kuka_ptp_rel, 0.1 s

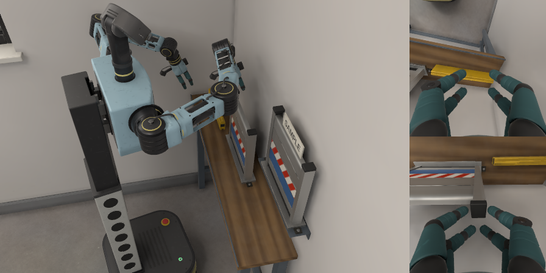R joints 93 -8 -90 65 73 -88 -6, 534 99 299, 34 -5 -94, 19 98 1, 32, tips 19 -23 131, 19 25 131, -19 11 127, -19 -11 127. L joints 72 98 -91 130 67 -59 -51, 391 378 192, 32 0 -95, -1 100 0, 38, tips 19 27 131, 19 -27 131, -19 -28 131, -19 27 131. Torso joints 760. Base. Camera -101 -1090 1309, 27 67 -69, 92 -38 -1

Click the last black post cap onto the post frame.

R: PTP_REL {A1 0.70, A2 -0.03, A3 0.60, A4 -0.06, A5 0.41, A6 -0.71, A7 -0.25}
R: GRIP(47.8)
R: SET_index({index_x 0.0, index_y -3.1, index_z -0.2})
R: SET_middle({middle_x 0.0, middle_y 2.2, middle_z 0.5})
R: SET_ring({ring_x 0.0, ring_y -2.2, ring_z 0.5})
L: GRIP(38.1)
